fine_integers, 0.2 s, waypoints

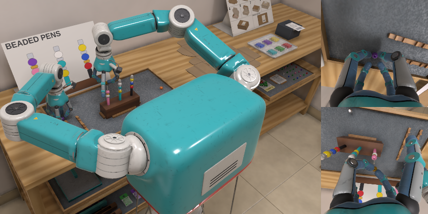R 471 35 181, 0 -1 -100, 65 76 -1, 7, tips 0 -10 111, 83 0 117, 0 10 111, -84 0 118. L 550 214 47, 0 -2 -100, -55 -84 1, 25, tips 0 19 123, 18 0 124, 0 -19 124, -18 0 123. Base. Camera -418 564 930, 56 -52 -65, -65 -76 6
47146,3491,18128,10888,29393,-179,721,0,-1031,11110,8338,0,11747,0,1030,11116,-8441,0,11784,54977,21447,4740,29959,-8931,66,2489,0,1909,12284,1848,0,12358,0,-1920,12376,-1847,0,12333,0,0,0

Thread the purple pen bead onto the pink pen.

46878,3364,17685,10902,29394,-184,0,0,-669,10914,8304,0,11767,0,468,10762,-8820,0,11450,55063,21361,4243,29969,-8926,71,2494,0,1912,12280,1782,0,12361,0,-1858,12400,-1878,0,12341,-21,2,-3
